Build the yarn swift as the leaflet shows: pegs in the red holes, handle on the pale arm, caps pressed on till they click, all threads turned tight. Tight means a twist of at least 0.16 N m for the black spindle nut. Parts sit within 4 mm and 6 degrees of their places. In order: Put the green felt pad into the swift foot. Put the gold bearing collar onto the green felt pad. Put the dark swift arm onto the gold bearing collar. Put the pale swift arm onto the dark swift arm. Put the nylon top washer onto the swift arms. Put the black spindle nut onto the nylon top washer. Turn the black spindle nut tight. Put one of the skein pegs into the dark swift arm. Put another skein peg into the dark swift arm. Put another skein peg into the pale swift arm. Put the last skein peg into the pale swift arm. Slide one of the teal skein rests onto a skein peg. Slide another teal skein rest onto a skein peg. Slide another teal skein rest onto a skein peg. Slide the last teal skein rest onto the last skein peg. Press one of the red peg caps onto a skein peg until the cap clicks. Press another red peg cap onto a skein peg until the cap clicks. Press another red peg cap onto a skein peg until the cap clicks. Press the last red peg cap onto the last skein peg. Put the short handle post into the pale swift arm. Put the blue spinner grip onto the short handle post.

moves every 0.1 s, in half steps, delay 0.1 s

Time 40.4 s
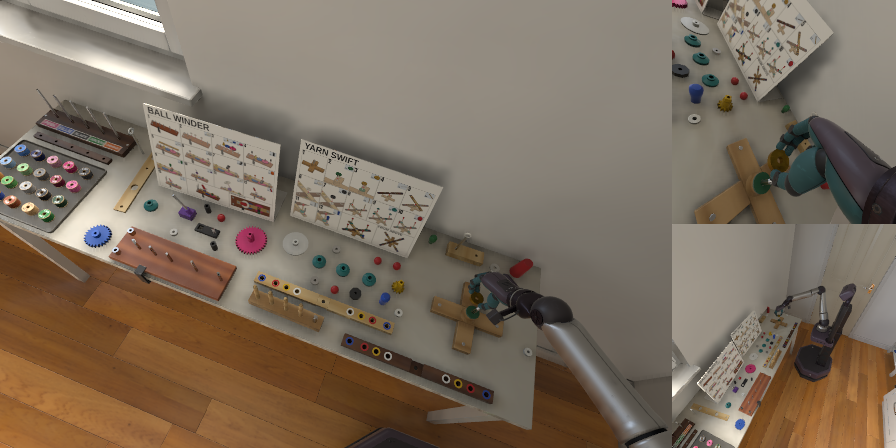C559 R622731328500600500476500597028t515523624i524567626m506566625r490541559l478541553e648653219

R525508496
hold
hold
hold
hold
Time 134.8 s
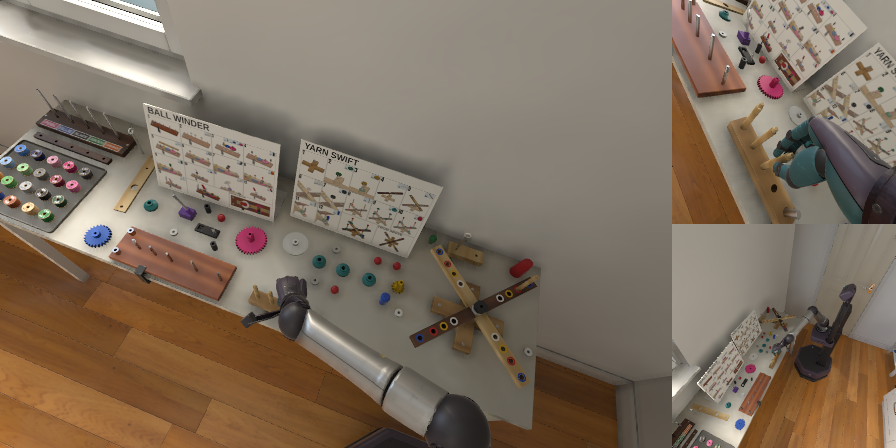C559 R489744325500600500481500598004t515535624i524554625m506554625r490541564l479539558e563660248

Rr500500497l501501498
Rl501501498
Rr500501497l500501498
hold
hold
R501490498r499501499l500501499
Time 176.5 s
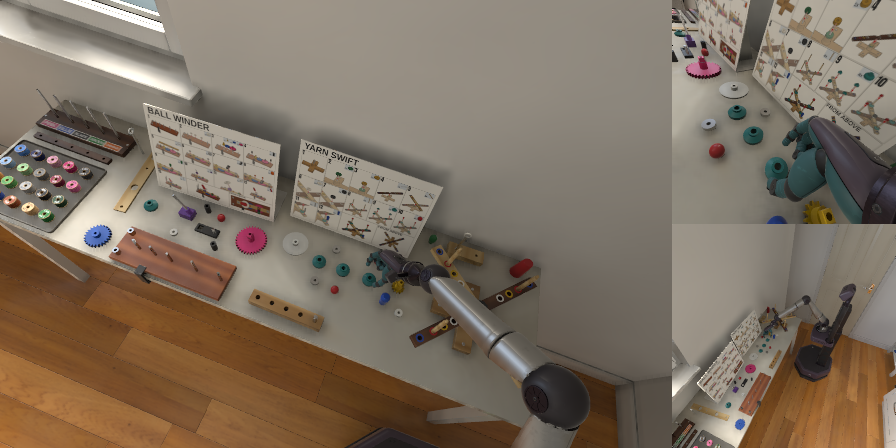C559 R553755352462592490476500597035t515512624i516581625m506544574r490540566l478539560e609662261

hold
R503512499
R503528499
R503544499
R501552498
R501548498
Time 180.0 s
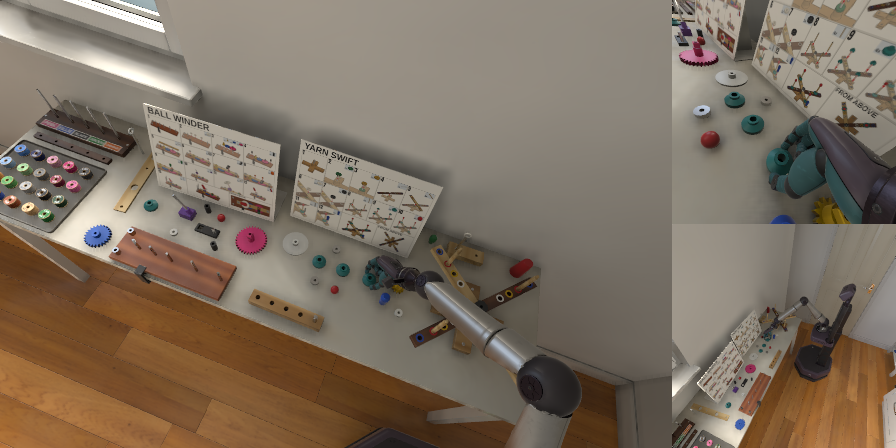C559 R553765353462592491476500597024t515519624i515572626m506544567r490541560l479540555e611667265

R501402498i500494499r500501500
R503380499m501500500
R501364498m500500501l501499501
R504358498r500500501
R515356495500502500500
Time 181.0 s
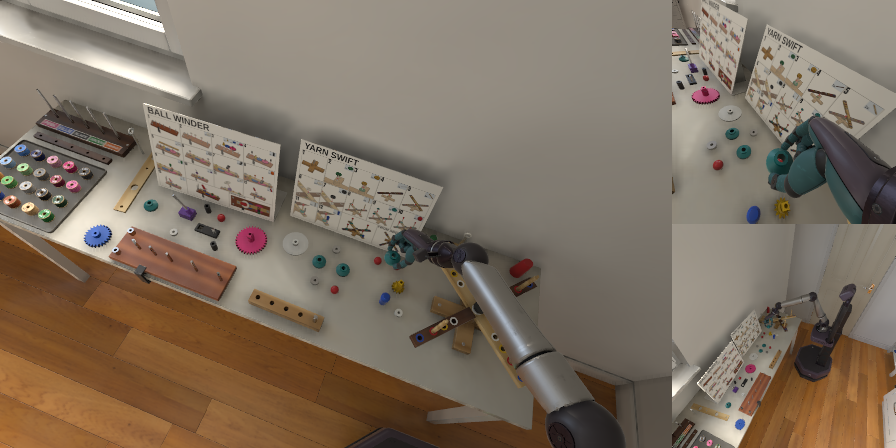C559 R564720352462592492478500598024t516518625i515572626m506544568r490542560l479540555e608650247

R640472483500506500500
R645480483499506502500
R645482483500506500500
R645482483500506500500
R645482483500506500500
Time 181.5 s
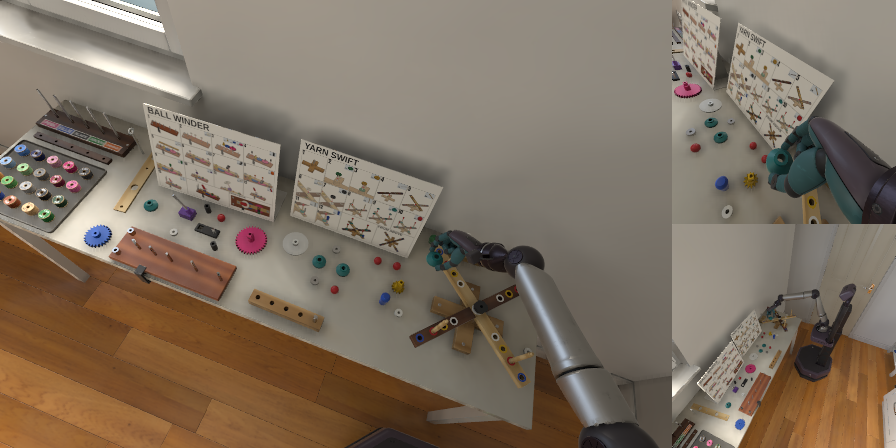C559 R591715349461592493483500598024t516518625i515572626m506544568r490542560l479540555e618648240

R646484484
R646484484500506500500
R646484484500506500500
R645484483500506500500
R645484483500506500500
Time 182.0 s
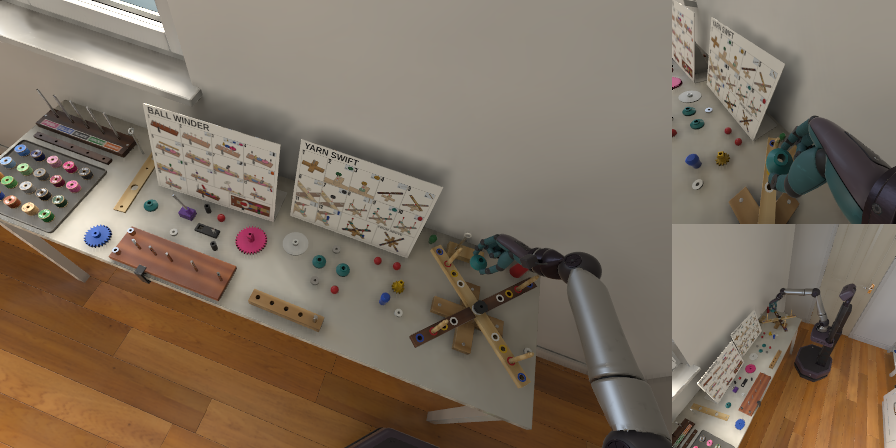C559 R620712346461592495487500599024t516518625i515572626m506544568r490542560l479540555e627649237

R645484483500506500500
R645484483500506500500
R645486483500506500500
R645488483498506499500
R640496483498506499500
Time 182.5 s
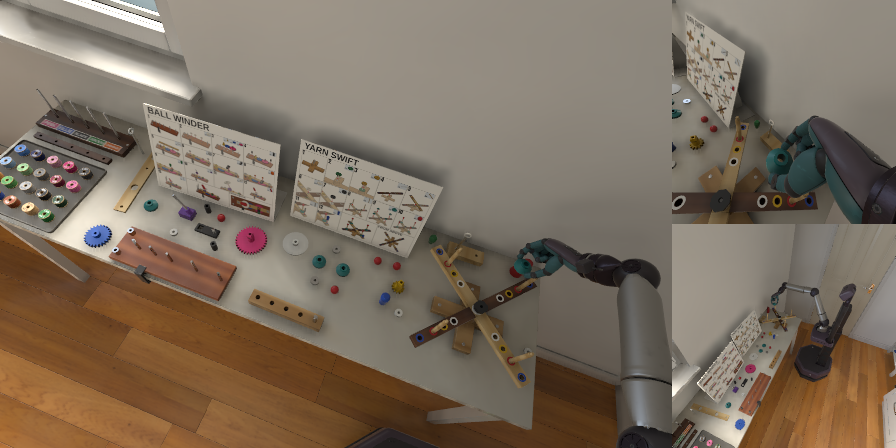C559 R649709344461592497491500600024t516518625i515572626m506544568r490542560l479540555e637654238

R630506484500506500500
R598526488
R562538490
R529534494
hold
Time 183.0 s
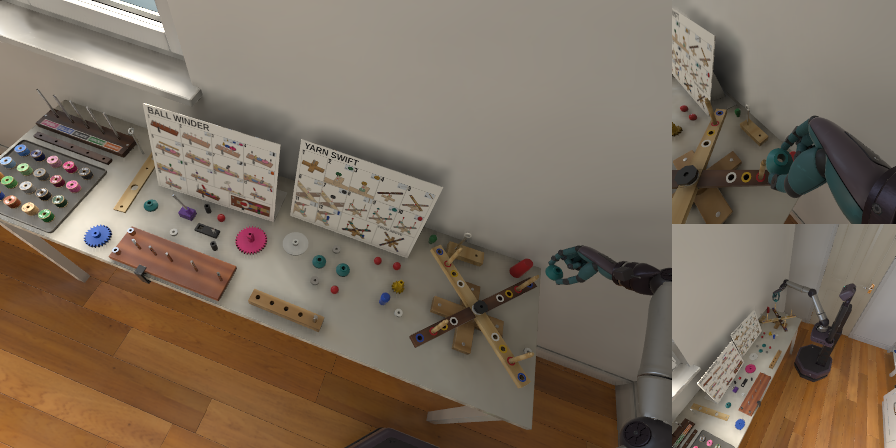C559 R670712341461592497494500600024t516518625i515572626m506544568r490542560l479540555e647663241

hold
hold
hold
R486502501
R469504501
R455506501499500502500
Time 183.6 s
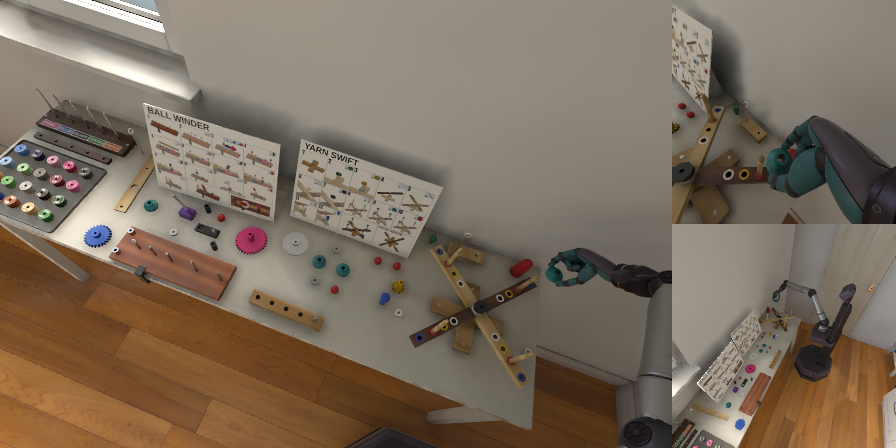C559 R671714341461592497494500600024t516518625i515572626m506544568r490542560l479540555e648664241

R452508499
R463512499
R479516499
R491518499
R497518498
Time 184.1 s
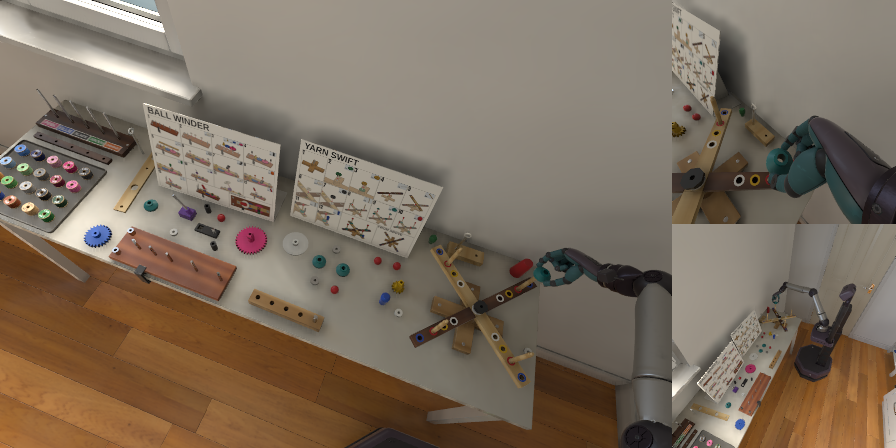C559 R663716342460592497494501600024t516518625i515572626m506544568r490542560l479540555e645660240

R499518497
R499520497
R499522497
R499528497
R499544497
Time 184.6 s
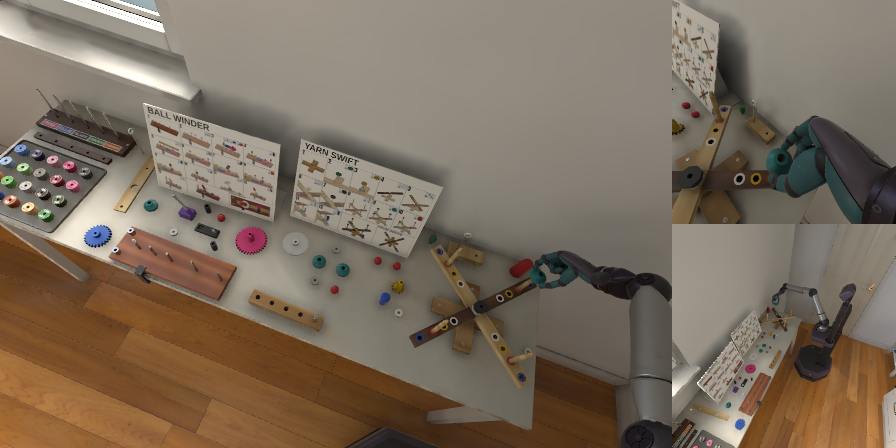C559 R663721342460592497494501600024t516518625i515572626m506544568r490542560l479540555e646661240

R498562499
R498576499
R499580497
R499580497e512520514
R499572497
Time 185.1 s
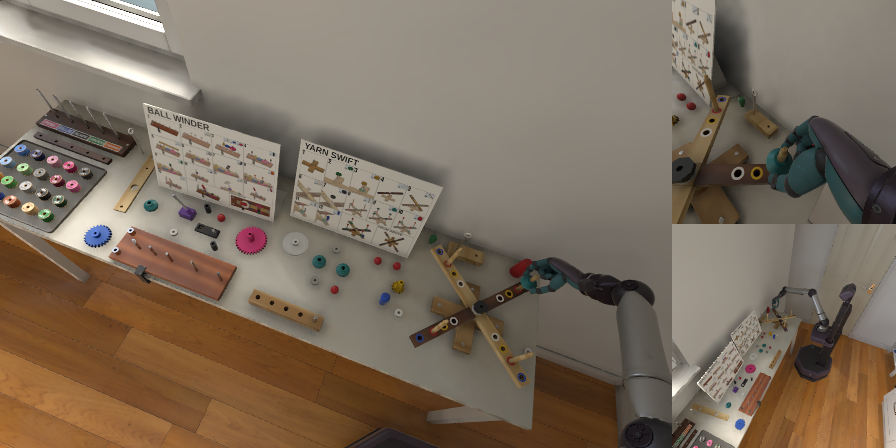C559 R663733342460592497494501600024t516518625i515572626m506544568r490542560l479540555e648664241

R501556498
R499540497
hold
hold
hold
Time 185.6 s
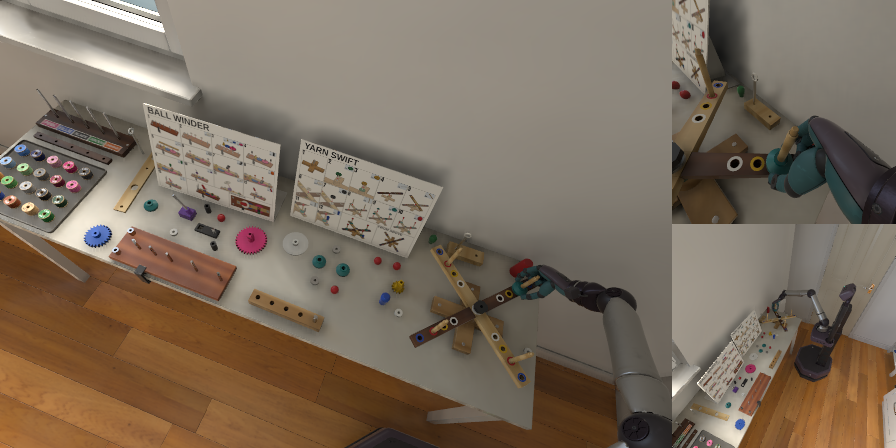C559 R663744342460592497494501600024t516518625i515572626m506544568r490542560l479540555e650666243

hold
hold
Rt500503500i500497500
Rt499500500i500499500
Rt500498500i500502500
Rt500496500i500504500
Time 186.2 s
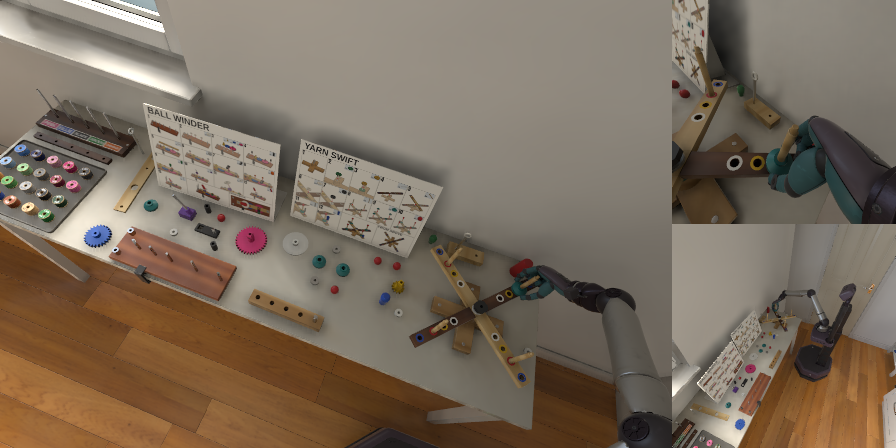C559 R663744342460592497494501600026t515518625i514573626m506544568r490542560l479540555e650666243

Rt500492499i500510499m500500502r500500501l500500501
Rt500494499m500500504r500500502l500500502
Rt500497500i501505500m500500505
Rt500501500m500500504r500500502l500500502
Ri500499500r500500502l500500502
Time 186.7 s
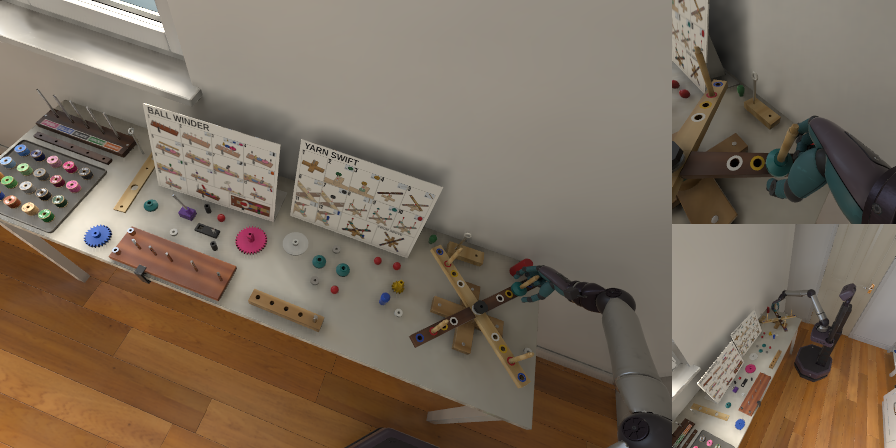C559 R663744342460592497494501600037t515511625i515582625m506544572r490542562l479540557e650666243

Ri500499500m500500502
R498500499m500500501r500500502
Rl500500501
Rr500499501
Rr500499501l500499501
hold
R501490498
R501476498
R501450498
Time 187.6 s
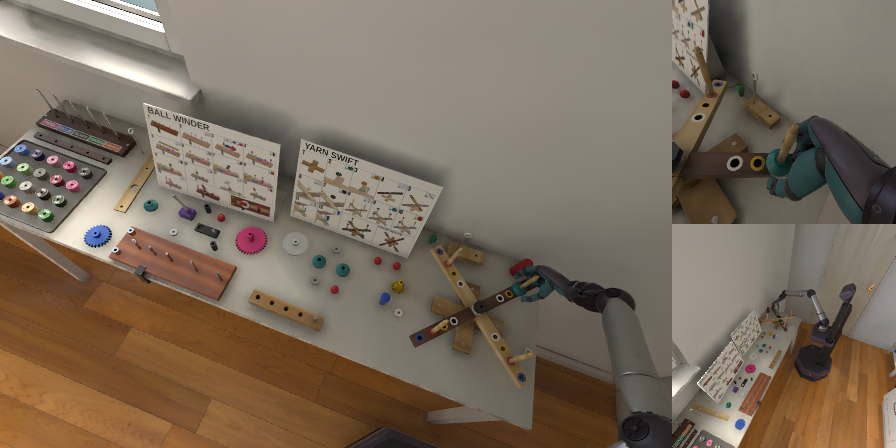C559 R663744342460592497494501600035t515512625i515581626m506543574r490540566l478539559e650667243

R498420499
R498392499
R498372499
R494364499
R481364500
